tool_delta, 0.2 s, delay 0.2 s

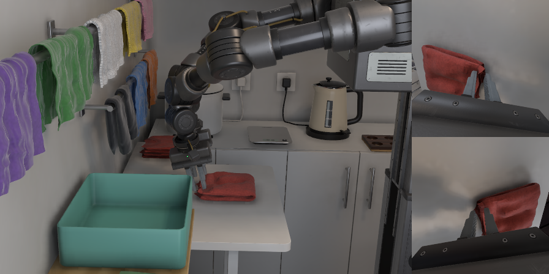R -10 605 1580, 23 97 -13, 97 -23 -3, 18. L -12 605 1473, 24 97 11, -97 23 2, 18. Base. Camera 645, 0 30 95, 100 -1 0

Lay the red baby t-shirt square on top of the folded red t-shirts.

R499483494515500498500 L499518494485500502500
